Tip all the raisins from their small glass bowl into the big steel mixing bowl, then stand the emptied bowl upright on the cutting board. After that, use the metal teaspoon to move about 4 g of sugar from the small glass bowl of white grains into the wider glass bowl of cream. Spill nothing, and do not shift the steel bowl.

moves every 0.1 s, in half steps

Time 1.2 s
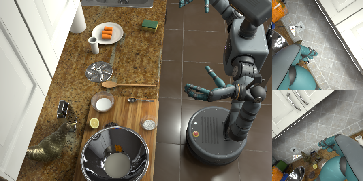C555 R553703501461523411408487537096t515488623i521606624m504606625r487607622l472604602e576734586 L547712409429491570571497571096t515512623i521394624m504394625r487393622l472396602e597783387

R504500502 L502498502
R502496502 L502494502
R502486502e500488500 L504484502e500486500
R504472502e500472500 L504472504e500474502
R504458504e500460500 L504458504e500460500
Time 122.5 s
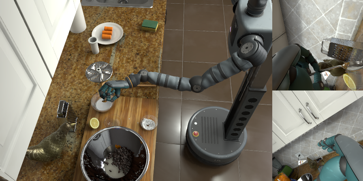C555 R553670501461523411408487537096t515488623i521606624m504606625r487607622l472604602e576701585 L448778428449550430580557482000t517463605i519447608m507457567r488457587l479459554e559766441

L507484491512496505500
L515470485525492508500
L523474488529486510500
L530486496527480512500
L534494506525476512500e505508514
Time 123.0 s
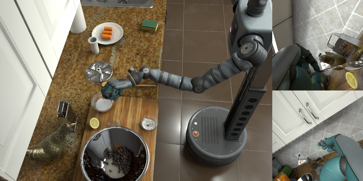C555 R553670501461523411408487537096t515488623i521606624m504606625r487607622l472604602e576701585 L453774426452560436575566506000t517463605i519447608m507457567r488457587l479459554e560768442

L539502511523474511500e503504510
L541508511521474511500e503502510
L541510509521474511500e501502514
L539512509523474511500e501502520
L539512511523474511500
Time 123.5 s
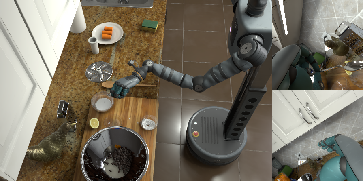C555 R553670501461523411408487537096t515488623i521606624m504606625r487607622l472604602e576701585 L464777430461569439563568537000t517463605i519447608m507457567r488457587l479459554e562770444

L539514511523474511500
L541516509523474511500e499502520
L541514509523472511500e497498512
L539514509523474511500
L539516509523474511500
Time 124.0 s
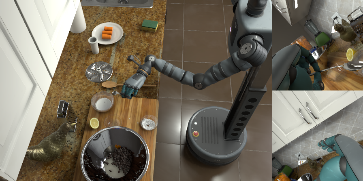C555 R553670501461523411408487537096t515488623i521606624m504606625r487607622l472604602e576701585 L474782433467578447543563565000t517463605i519447608m507457567r488457587l479459554e563772449

L541520509523474509500
L541520509521474509500
L541520507521474511500
L541520507523474511500
L541522509523474511500e503500512
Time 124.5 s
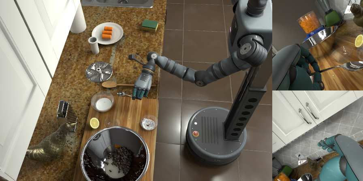C555 R553670502461523411408487537096t515488623i521606624m504606625r487607622l472604602e576701585 L485788436471585457519550585000t517463605i519447608m507457567r488457587l479459554e566774455

L541524509523474511500e500500502
L539524507523474511500e502502500
L539528507523474511500e504504500
L539532507521474509500e506506498
L530538504516480507500e508506499
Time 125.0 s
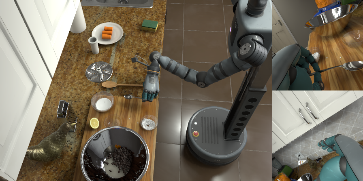C555 R553670502461523411408487537096t515488623i521606624m504606625r487607622l472604602e576701585 L495797439471590467493532594000t517463605i519447608m507457567r488457587l479459554e568776455

L520542503510488505500e508506497
L510542501
L504534498
L502524498502500500500
L502518500
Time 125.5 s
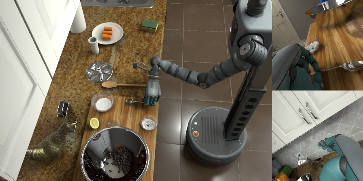C555 R553670502461523411408487537096t515488623i521606624m504606625r487607622l472604602e576701585 L496806440471591469489529595000t517463605i519447608m507457567r488457587l479459554e571778455

L502514500
L504512500
hold
L502502498
hold
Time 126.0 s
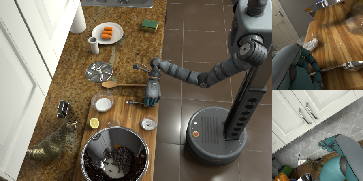C555 R553670502461523411408487537096t515488623i521606624m504606625r487607622l472604602e576701585 L496808440471591470489528595000t517463605i519447608m507457567r488457587l479459554e571778455

hold
hold
hold
hold
hold
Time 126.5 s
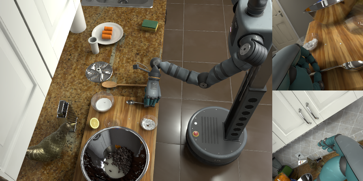C555 R553670502461523411408487537096t515488623i521606624m504606625r487607622l472604602e576701585 L496808440471591470489528595000t517463605i519447608m507457567r488457587l479459554e571778455

hold
hold
hold
hold
hold
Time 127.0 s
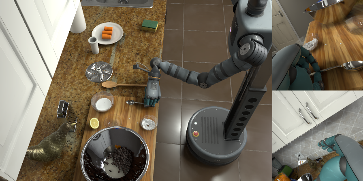C555 R553670502461523411408487537096t515488623i521606624m504606625r487607622l472604602e576701585 L496808440471591470489528595000t517463605i519447608m507457567r488457587l479459554e571778455

hold
hold
hold
hold
hold
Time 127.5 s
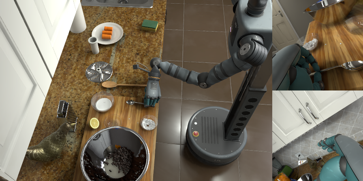C555 R553670502461523411408487537096t515488623i521606624m504606625r487607622l472604602e576701585 L496808440471591470489528595000t517463605i519447608m507457567r488457587l479459554e571778455

hold
hold
hold
hold
hold
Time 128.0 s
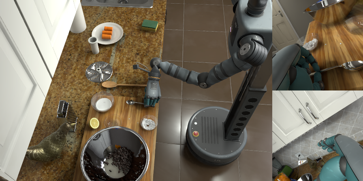C555 R553670502461523411408487537096t515488623i521606624m504606625r487607622l472604602e576701585 L496808440471591470489528595000t517463605i519447608m507457567r488457587l479459554e571778455

hold
hold
hold
hold
hold
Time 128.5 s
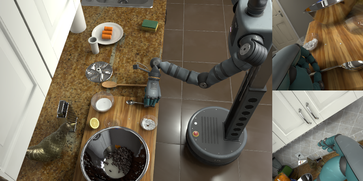C555 R553670502461523411408487537096t515488623i521606624m504606625r487607622l472604602e576701585 L496808440471591470489528595000t517463605i519447608m507457567r488457587l479459554e571778455

hold
hold
hold
hold
hold
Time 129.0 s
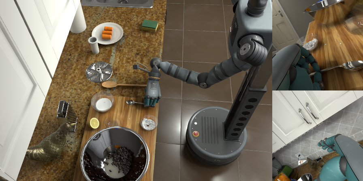C555 R553670502461523411408487537096t515488623i521606624m504606625r487607622l472604602e576701585 L496808440471591470489528595000t517463605i519447608m507457567r488457587l479459554e571778455

hold
hold
hold
hold
hold
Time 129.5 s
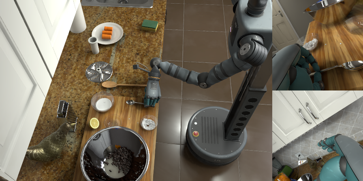C555 R553670502461523411408487537096t515488623i521606624m504606625r487607622l472604602e576701585 L496808440471591470489528595000t517463605i519447608m507457567r488457587l479459554e571778455

hold
hold
hold
hold
hold
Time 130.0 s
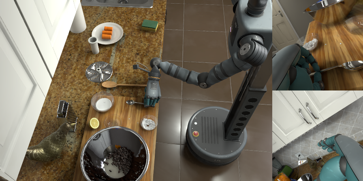C555 R553670502461523411408487537096t515488623i521606624m504606625r487607622l472604602e576701585 L496808440471591470489528595000t517463605i519447608m507457567r488457587l479459554e571778455

hold
hold
hold
hold
hold
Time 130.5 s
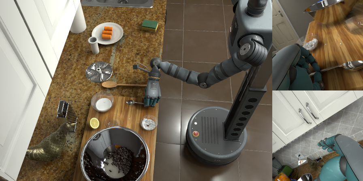C555 R553670502461523411408487537096t515488623i521606624m504606625r487607622l472604602e576701585 L496808440471591470489528595000t517463605i519447608m507457567r488457587l479459554e571778455

hold
hold
hold
hold
hold
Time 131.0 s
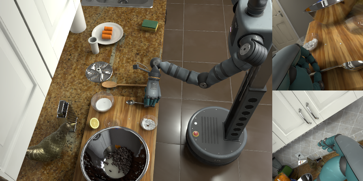C555 R553670502461523411408487537096t515488623i521606624m504606625r487607622l472604602e576701585 L496808440471591470489528595000t517463605i519447608m507457567r488457587l479459554e571778455

hold
hold
hold
hold
hold
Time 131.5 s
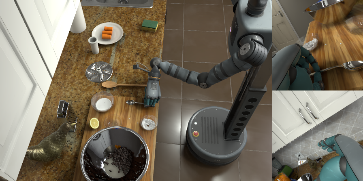C555 R553670502461523411408487537096t515488623i521606624m504606625r487607622l472604602e576701585 L496808440471591470489528595000t517463605i519447608m507457567r488457587l479459554e571778455

hold
hold
hold
hold
hold
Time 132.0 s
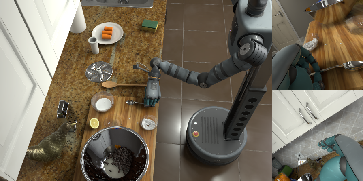C555 R553670502461523411408487537096t515488623i521606624m504606625r487607622l472604602e576701585 L496808440471591470489528595000t517463605i519447608m507457567r488457587l479459554e571778455

hold
hold
hold
hold
hold
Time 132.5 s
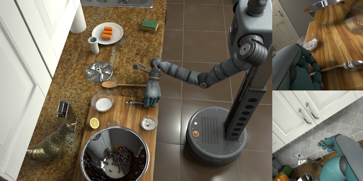C555 R553670502461523411408487537096t515488623i521606624m504606625r487607622l472604602e576701585 L496808440471591470489528595000t517463605i519447608m507457567r488457587l479459554e571778455

hold
hold
hold
hold
hold
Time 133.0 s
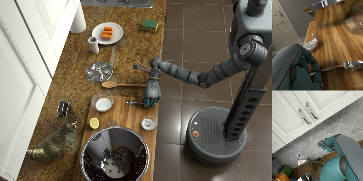C555 R553670502461523411408487537096t515488623i521606624m504606625r487607622l472604602e576701585 L496808440471591470489528595000t517463605i519447608m507457567r488457587l479459554e571778455

hold
hold
hold
hold
hold
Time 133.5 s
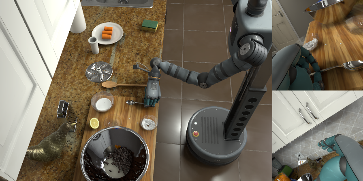C555 R553670502461523411408487537096t515488623i521606624m504606625r487607622l472604602e576701585 L496808440471591470489528595000t517463605i519447608m507457567r488457587l479459554e571778455

Lr500502500
Lt500499500i500501499r500501500
Lt500501500i500499500r500499500
Lr500499500
Lt500502500i500498500
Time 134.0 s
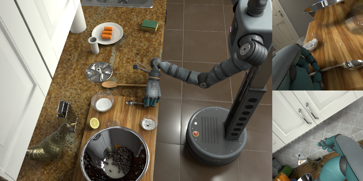C555 R553670502461523411408487537096t515488623i521606624m504606625r487607622l472604602e576701585 L496808440471591470489528595000t517463605i519445608m507457567r488457587l479459554e571778455

Lt500503500i500498500
Lt500505502i499495500m500500501r500501498l500500501
Lt500508501i499492500m500500502r500502493l500501503
Lt500509502r501503486l500501504
Lt499511502m500500502r501502485l500501504
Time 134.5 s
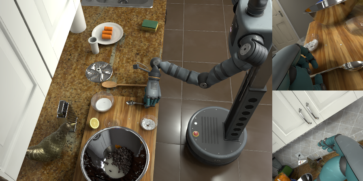C555 R553670501461523411408487537096t515488623i521606624m504606625r487607622l472604602e576701585 L496808439471591470489528595007t518469605i518437608m507457569r489460577l479460557e571778455

Lt499510503m500500505r501501489l500500502
L502496502t499509502r501500496l500500502
L502480504r501500498
L502456502496502500500t499504500r501500498
L504434500494506500500t500496499
